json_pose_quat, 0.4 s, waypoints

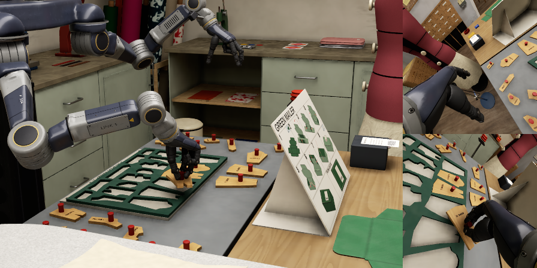R 538 -97 76, 2 -2 -100, 36 93 -1, 8, tips 15 36 124, 23 58 126, 6 58 126, -10 41 63, -21 39 57. L 458 502 289, 0 0 -100, -100 0 0, 96, tips 15 12 123, 23 -106 124, 6 -106 125, -10 -40 66, -21 -39 60. Base. Camera 1099 -1389 612, -35 89 -29, 93 36 -1
{"right": {"position": [0.538, -0.097, 0.076], "rotation": [0.010, 0.182, 0.983, -0.009], "gripper": 0.008, "thumb": [0.015, 0.036, 0.124], "index": [0.023, 0.058, 0.126], "middle": [0.006, 0.058, 0.126], "ring": [-0.010, 0.041, 0.063], "little": [-0.021, 0.039, 0.057]}, "left": {"position": [0.458, 0.502, 0.289], "rotation": [0.001, 0.707, -0.707, 0.000], "gripper": 0.096, "thumb": [0.015, 0.012, 0.123], "index": [0.023, -0.106, 0.124], "middle": [0.006, -0.106, 0.125], "ring": [-0.010, -0.040, 0.066], "little": [-0.021, -0.039, 0.060]}, "base": [0.000, 0.000, 0.000]}

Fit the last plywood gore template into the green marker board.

{"right": {"position": [0.503, -0.109, 0.076], "rotation": [0.016, -0.171, 0.984, -0.052], "gripper": 0.000, "thumb": [0.015, 0.039, 0.123], "index": [0.024, 0.057, 0.125], "middle": [0.006, 0.057, 0.125], "little": [-0.021, 0.039, 0.058]}, "left": {"little": [-0.021, -0.040, 0.061]}}
